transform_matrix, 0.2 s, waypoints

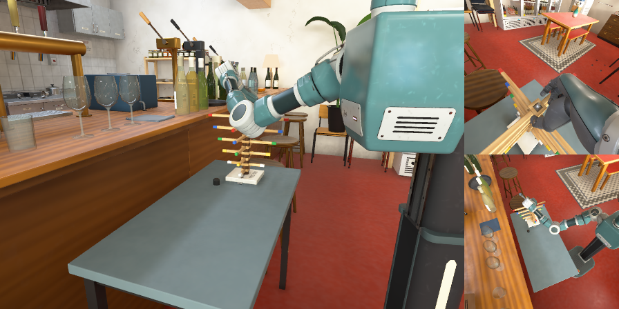R 368 -688 1046, 11 -40 -91, -96 -26 0, 30, tips 15 15 124, 15 78 126, 6 43 74, -10 40 66, -21 39 59. Base. Camera 264 592 1215, 13 -95 -28, -99 -13 1
matrix: 0.243 -0.964 0.106 0.368 -0.880 -0.265 -0.395 -0.688 0.409 0.003 -0.912 1.046; gripper: 0.030; thumb: 0.015 0.015 0.124; index: 0.015 0.078 0.126; middle: 0.006 0.043 0.074; ring: -0.010 0.040 0.066; little: -0.021 0.039 0.059
base: 0.000 0.000 0.000

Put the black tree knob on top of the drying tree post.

matrix: 0.243 -0.964 0.106 0.368 -0.879 -0.265 -0.395 -0.688 0.409 0.003 -0.912 1.062; gripper: 0.032; ring: -0.010 0.041 0.066
base: -0.001 0.000 0.000
